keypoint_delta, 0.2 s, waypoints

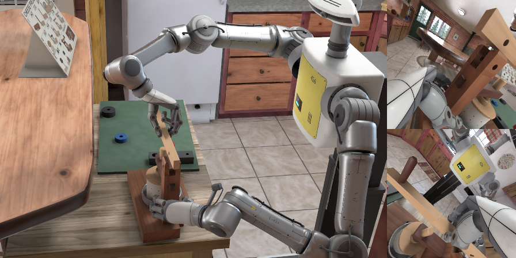R -44 863 1403, 7 97 -23, 97 -1 24, 12, tips 16 35 134, 26 63 135, 6 63 135, -11 46 60. L -18 1035 1295, -21 40 89, 98 2 22, 72, tips 11 -7 134, 25 -95 136, 6 -95 136, -12 -95 131. Base. Camera 1163, 3 52 86, 100 -5 0

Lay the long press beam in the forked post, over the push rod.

R500506498511499504488500498t501528489i497485494m499487494r500500500 L500500500495500499504500501t500501500i500500500m500500500r500499500 B500500500
